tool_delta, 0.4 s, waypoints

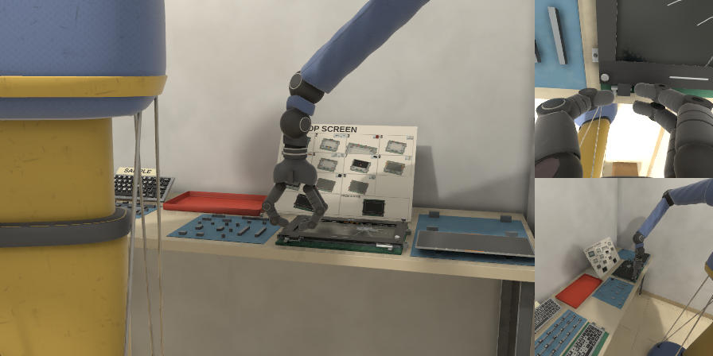R 68 407 1538, 0 100 0, 96 0 -28, 28, tips 0 -26 159, 15 25 160, -15 25 160. Base. Camera 442, 0 18 98, 100 0 0

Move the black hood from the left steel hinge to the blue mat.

R500500522500500500501i500500500m500501501 B500500500
